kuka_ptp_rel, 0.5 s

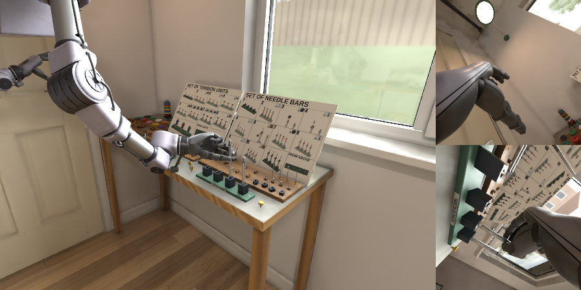R joints -34 30 75 -79 -62 55, 199 -638 115, -18 -98 -9, 98 -18 -1, 4, tips 15 38 123, 21 57 125, 5 57 124, -12 43 56, -28 40 51. L joints -58 15 135 0 28 -1, 289 257 339, 92 -15 -37, -34 20 -92, 96, tips 15 12 123, 26 -105 124, 5 -106 125, -16 -106 122, -40 -102 103. Torso joints 662. Base. Camera -482 -909 434, 85 39 -35, 42 -91 1

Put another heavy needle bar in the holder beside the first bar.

R: PTP_REL {A1 -0.20, A2 0.22, A3 0.29, A4 1.80, A5 1.44, A6 -1.48}
R: GRIP(0.0)
